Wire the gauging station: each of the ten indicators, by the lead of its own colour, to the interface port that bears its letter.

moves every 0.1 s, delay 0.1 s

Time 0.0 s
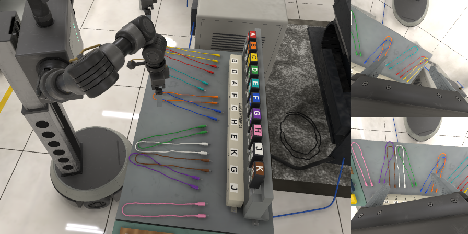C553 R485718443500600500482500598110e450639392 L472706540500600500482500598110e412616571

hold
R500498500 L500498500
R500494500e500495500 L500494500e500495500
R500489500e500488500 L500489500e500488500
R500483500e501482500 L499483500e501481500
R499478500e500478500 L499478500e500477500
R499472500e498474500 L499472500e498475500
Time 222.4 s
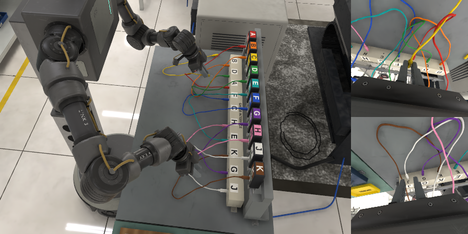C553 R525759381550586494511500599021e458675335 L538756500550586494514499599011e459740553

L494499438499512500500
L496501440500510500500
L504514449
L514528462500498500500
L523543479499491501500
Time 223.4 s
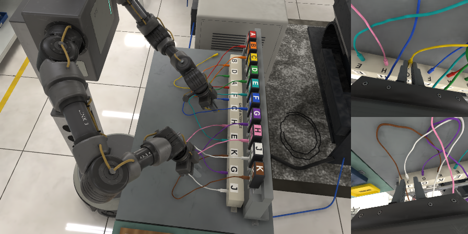C553 R525759381550586494511500599021e458675335 L550778469550587495512499599011e482730539

L512505503e508494498
L507502502
hold
hold
hold
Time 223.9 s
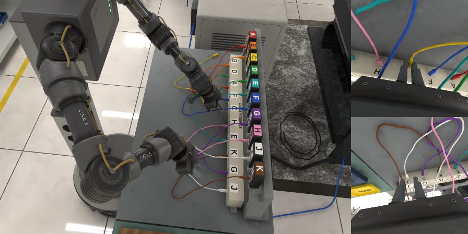C553 R525759381550586494511500599021e458675335 L556782471550587495510500599011e485727537

L502500499
L505500498
L509499498
L511500498
L514500499
L515499499
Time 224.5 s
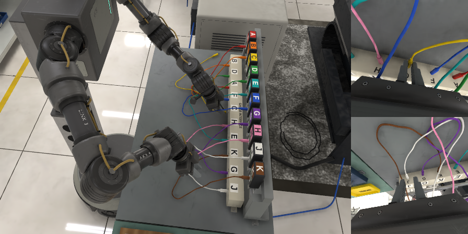C553 R525759381550586494511500599021e458675335 L558782470550587495510500599011e486726535

L516499499
L516499499
L514499499
hold
hold
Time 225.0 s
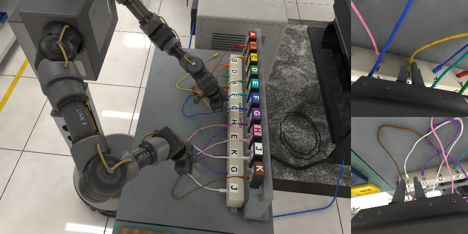C553 R524759381551586494511500599021e458675335 L561782469548588496511499599011e488724532

hold
L509499499
L505499500
L502499500
L499499501499500498511
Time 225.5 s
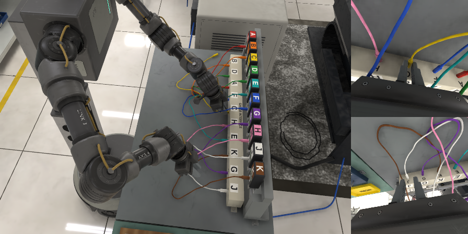C553 R524759381550586494511500599021e458675335 L561782469548588495511499599011e488724532

hold
hold
hold
hold
hold
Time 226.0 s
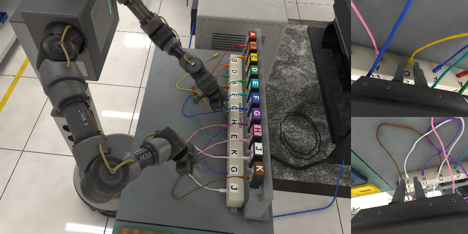C553 R525759381550586494511500599021e458675335 L561782470550587495511500599022e487725534

hold
L495492500500501500500
L489482501500502500500
L482469502500504500500
L477460503500505500500
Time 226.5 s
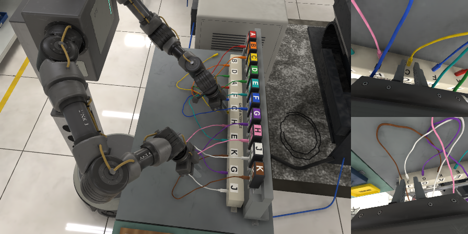C553 R525759381550586494511500599021e458675335 L559779470550587494512500599022e486726535

L474454503500505500500
L473453505500505500500
L476459517
L480469532501499500500
L489484548501494500500
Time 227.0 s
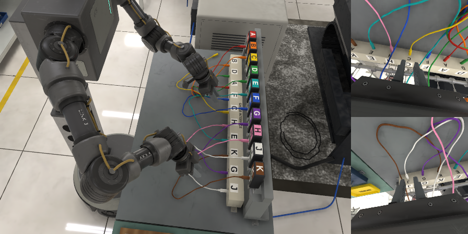C553 R525759381550586494511500599021e458675335 L548759472549587490520500598022e477732538

L496497558500491500500
L501505563500490500500
L501507564500489500500
L501507564501489500500
L500507563501489500500
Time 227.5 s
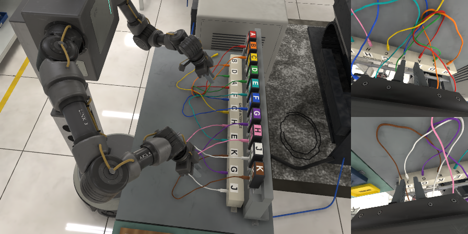C553 R525759381550586494511500599021e458675335 L545756499550586496507500600022e466738550

L500506562500489500500
L500506562500489500500e478505516
L501506563500489500500e479505514
L501506563501489500500e481503513
L500506562501489500500e483502512
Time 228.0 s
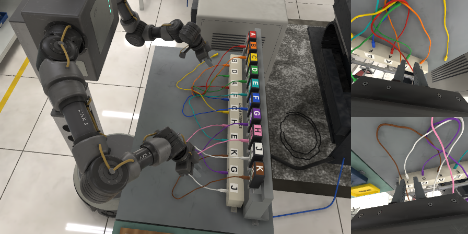C553 R525759381550586494511500599021e458675335 L545759528550587505489500599022e455741559

L500505562501489500500e485501510
L500506559500490500500e488502508
L500505555500490500500e491501506
L500504542500492500500
L500502529501495500500
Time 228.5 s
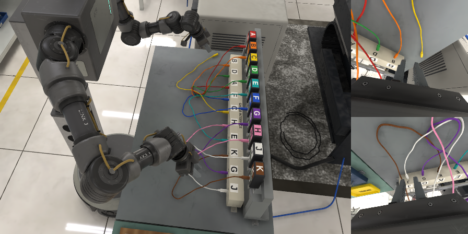C553 R525759381550586494511500599021e458675335 L545762557548587514472500596022e448742562

L500501515501497500500
L500500508
L500500503
hold
hold
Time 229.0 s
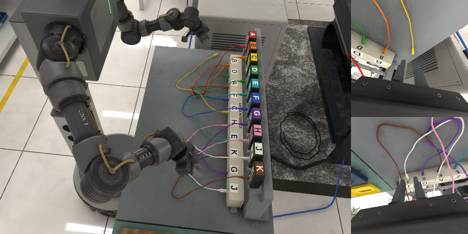C553 R525759381550586494511500599021e458675335 L545763565547587517467500594022e447742563

L500500500
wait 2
L503506502500498500500
L507514505500495500500
L513524508500492500500
L516532510499490500500
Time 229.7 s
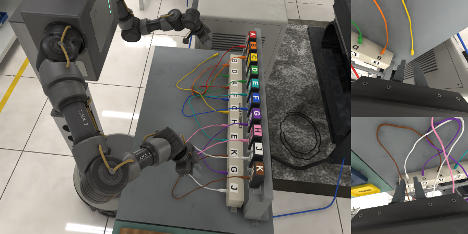C553 R525759381550586494511500599021e458675335 L547766566546587519463499593022e448741567

L519536512499489500500
L518537513500489500500
L517534512500491499500
L514531510500494499500
L512524507
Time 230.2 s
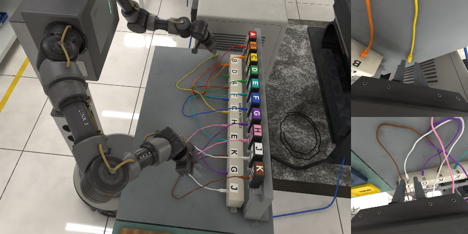C553 R525759381550586494511500599021e458675335 L556783572543587526448500586022e456736578

L508518505500499500500
L505509503
hold
hold
L499500499500500500478
hold
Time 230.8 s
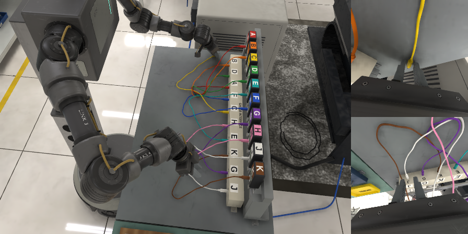C553 R525759381550586494511500599021e458675335 L559789574542587527447500585022e460735577

L500500500
hold
hold
hold
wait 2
L496492497500503500500
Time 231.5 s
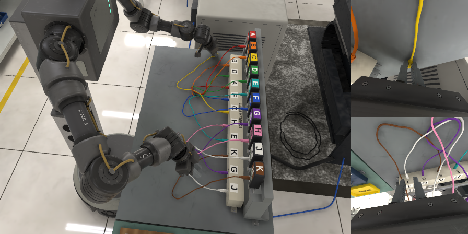C553 R525759381550586494511500599021e458675335 L559789574542587527447500585011e460735577

L491482494500506500500
L484469490500511500500
L480459487500514500500
L477453485500516500500
L477451484500516500500
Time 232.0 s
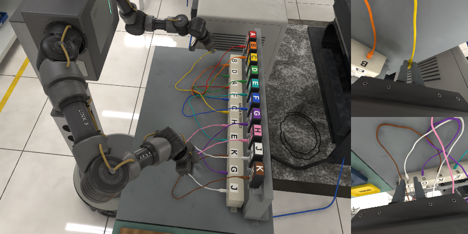C553 R525759381550586494511500599021e458675335 L553777570546586520460500592011e453737576

L478452480500516500500
L482456473500516501500
L491466460501515501500
L500476448501513501500
L506483441501512501500
